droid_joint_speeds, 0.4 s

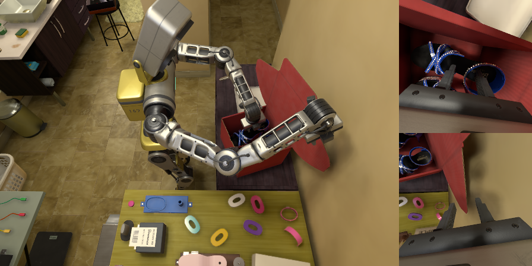R joints 94 37 -53 59 69 -98 -87, 623 -315 441, 44 11 -89, 87 20 45, 46. L joints 88 -9 -109 65 82 -79 1, 483 -61 138, 20 18 -96, 94 23 24, 45. Torso joints 470. Base. Camera 215 -675 1113, -2 53 -85, 100 -6 -5

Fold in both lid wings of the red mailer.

[0.00, 0.00, 0.00, 0.00, 0.00, 0.00, 0.00, 0.58, 0.34, 0.01, 0.22, 0.06, 0.23, -0.28, -0.07, 0.59, -0.001, 0.000, 0.000, 0.000]
